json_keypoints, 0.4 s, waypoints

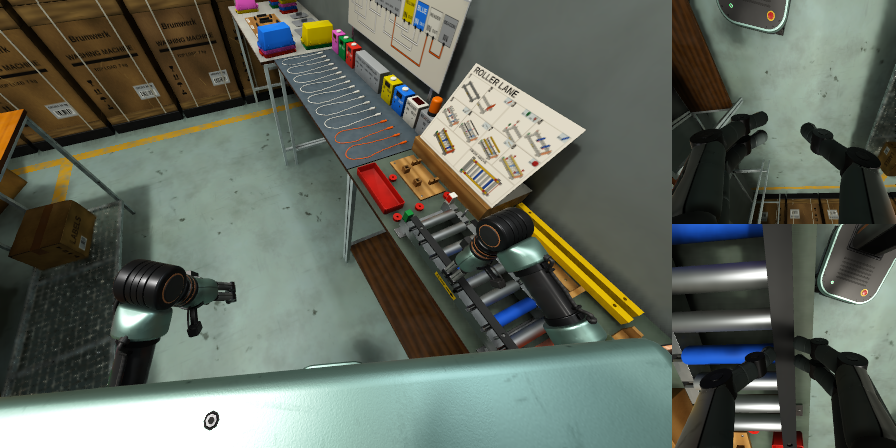R 355 -360 98, 2 -5 -100, -33 94 -5, 17, tips 0 -17 145, 12 17 146, -12 17 146. L 330 270 129, 21 0 -98, -15 99 -3, 36, tips 0 27 145, 12 -26 146, -12 -26 147. Base. Camera 122 -7 731, 56 -4 -83, -8 -100 0
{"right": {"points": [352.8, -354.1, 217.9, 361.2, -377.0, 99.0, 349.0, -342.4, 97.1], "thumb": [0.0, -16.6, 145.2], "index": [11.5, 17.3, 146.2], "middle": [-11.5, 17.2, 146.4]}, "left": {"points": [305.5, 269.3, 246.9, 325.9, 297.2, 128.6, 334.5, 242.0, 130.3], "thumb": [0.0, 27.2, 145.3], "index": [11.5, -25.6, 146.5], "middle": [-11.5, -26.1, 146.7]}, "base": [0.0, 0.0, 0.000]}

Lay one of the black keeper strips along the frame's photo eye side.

{"right": {"points": [351.6, -355.9, 216.0, 357.6, -372.1, 96.7, 350.2, -351.1, 95.6], "thumb": [0.0, -2.0, 139.3], "index": [11.5, 6.4, 142.6], "middle": [-11.5, 6.2, 142.2]}, "left": {"points": [305.7, 269.8, 246.6, 326.5, 297.3, 128.4, 334.5, 242.4, 130.1], "thumb": [0.0, 27.3, 145.2], "index": [11.5, -26.2, 146.4], "middle": [-11.5, -26.1, 146.6]}, "base": [0.1, 0.1, 0.001]}
